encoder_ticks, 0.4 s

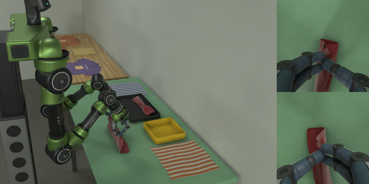R joints -23 -7 137 -15 -92 -161, 407 -113 117, 0 0 -100, -100 2 0, 0, tips 0 -6 143, 12 5 144, -12 5 144. L joints -23 -7 137 -17 -93 -159, 405 119 116, -1 0 -100, 100 8 -1, 0, tips 0 6 142, 12 -6 144, -12 -6 144. Torso joints 637. Base. Camera 18 -1424 1014, 31 85 -43, 94 -33 3
1784,1964,3604,1872,1002,211,0,0,-6,143,12,5,144,-12,5,144,1787,1963,3605,1852,989,237,0,0,6,142,12,-6,144,-12,-6,144,637,0,0,2048

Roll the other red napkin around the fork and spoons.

1798,1986,3586,1888,984,201,0,0,4,138,12,-1,142,-12,-3,141,1803,1983,3588,1870,975,228,0,0,-3,138,12,1,141,-12,1,141,637,0,0,2048
